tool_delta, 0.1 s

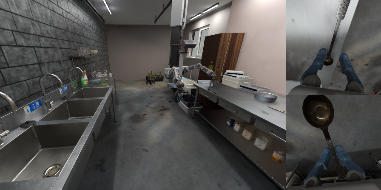R 392 506 1155, 0 100 0, 20 0 -98, 7. L 1100 539 1751, 0 100 0, -100 0 -6, 28. Base. Camera 1408, 0 36 93, 100 1 0

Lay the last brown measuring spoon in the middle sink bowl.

R500500500500500500498 L498497504501500502500 B500500500
